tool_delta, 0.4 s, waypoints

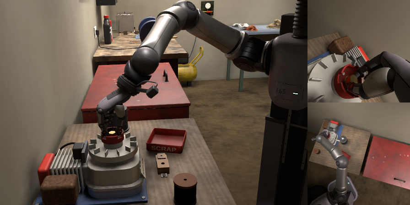R -117 345 708, 0 100 0, -97 0 -25, 5, tips 12 27 105, 14 51 105, 6 38 59, -8 35 51. Base. Camera 502, -1 35 94, 100 3 0

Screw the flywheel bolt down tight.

R500500500500500502507t501495499i499505500m500500500r500500499 B500500500
